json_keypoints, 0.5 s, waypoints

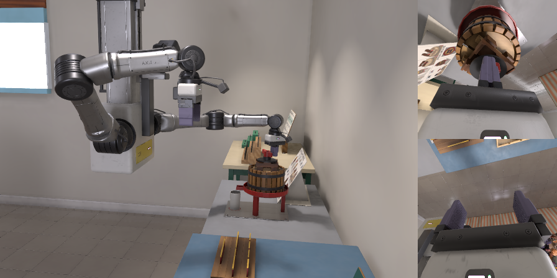R 381 -441 615, 0 0 -100, 0 -100 0, 94. L 648 448 336, 0 0 -100, -86 -52 0, 0. Base. Camera 604 -1496 749, -15 97 -18, 99 16 2
{"right": {"points": [381.2, -441.0, 735.5, 381.2, -384.0, 615.5, 381.2, -498.0, 615.5]}, "left": {"points": [648.2, 447.4, 456.1, 639.3, 442.5, 336.1, 656.5, 452.8, 336.1]}, "base": [0.0, 0.0, 0.000]}

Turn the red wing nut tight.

{"right": {"points": [380.8, -440.7, 735.6, 380.8, -383.7, 615.6, 380.8, -497.7, 615.6]}, "left": {"points": [639.5, 439.4, 456.4, 630.6, 434.4, 336.5, 647.6, 444.9, 336.4]}}
